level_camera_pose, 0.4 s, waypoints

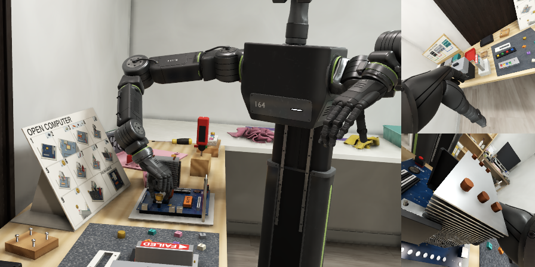R -92 451 1257, 0 100 -1, 95 0 -30, 15, tips 10 20 105, 16 59 105, 5 37 62, -8 34 55, -18 34 50. L 283 162 829, 0 100 0, 90 0 44, 81, tips 13 10 103, 18 -89 104, 3 -90 105, -11 -90 102, -24 -88 86. Base. Camera 513, 1 20 98, 100 -6 0
R477613564500600499595500470015t500500500i500500500m500500500r500500500l500500500 L571541457500600500590500544081t500500500i500500500m500500500r500500500l500500500 B500500500

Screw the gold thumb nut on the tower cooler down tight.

R477613564500600499595500470000t494515499i506486498r500499500
